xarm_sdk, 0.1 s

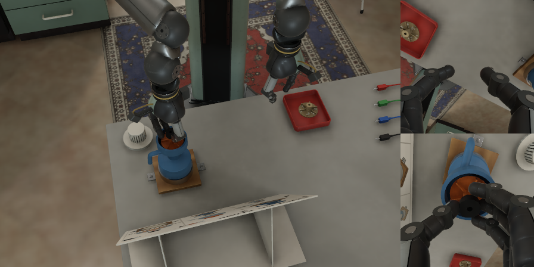R 615 -37 192, 1 0 -100, -75 -66 0, 20, tips 0 -17 145, 23 11 145, 0 21 147, -23 11 145. L 491 223 232, 1 0 -100, 76 -66 1, 31, tips 0 25 145, 23 -102 129, 0 -23 146, -23 -100 132. Base. Camera 1291 156 1135, -58 -10 -81, -13 99 -3
right.set_servo_cartesian([615.0, -36.7, 191.9, -179.8, -0.3, -48.7])
right.set_gripper_position(137)
right.move_thumb(0.0, -16.7, 144.8)
right.move_index(23.0, 10.9, 145.0)
right.move_middle(0.0, 21.3, 147.3)
right.move_ring(-23.0, 11.2, 144.8)
left.set_servo_cartesian([490.7, 223.2, 231.8, 179.6, -0.1, 49.0])
left.set_gripper_position(210)
left.move_thumb(0.0, 25.5, 144.9)
left.move_index(23.0, -102.5, 129.2)
left.move_middle(0.0, -23.4, 146.3)
left.move_ring(-23.0, -99.6, 131.8)
base.move(0.0, 0.0, 0.0)

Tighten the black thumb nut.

right.set_servo_cartesian([614.3, -37.6, 191.5, -179.8, -0.3, -76.7])
right.set_gripper_position(36)
right.move_thumb(0.0, -10.5, 142.7)
right.move_index(23.0, 10.8, 144.7)
right.move_middle(0.0, 12.3, 145.3)
right.move_ring(-23.0, 11.7, 145.0)
left.set_servo_cartesian([490.2, 223.3, 231.7, 179.6, -0.2, 49.0])
left.set_gripper_position(209)
left.move_thumb(0.0, 25.9, 144.8)
left.move_index(23.0, -102.8, 128.9)
left.move_middle(0.0, -22.9, 146.3)
left.move_ring(-23.0, -103.6, 127.9)
base.move(-0.2, 0.0, 0.0)
